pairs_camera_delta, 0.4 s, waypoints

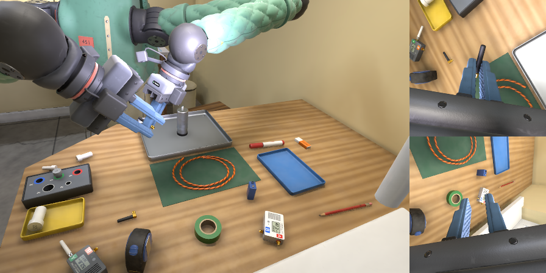R -97 -22 422, 58 44 69, 68 -73 -11, 22. L -139 -37 582, -49 81 32, 32 -17 93, 7. Camera 486, 7 -83 -56

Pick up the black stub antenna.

R: position x=+0 y=+0 z=+0 | L: position x=+69 y=+23 z=-73 rotation rx=+12.3 ry=-29.2 rz=-1.0 grip=-1
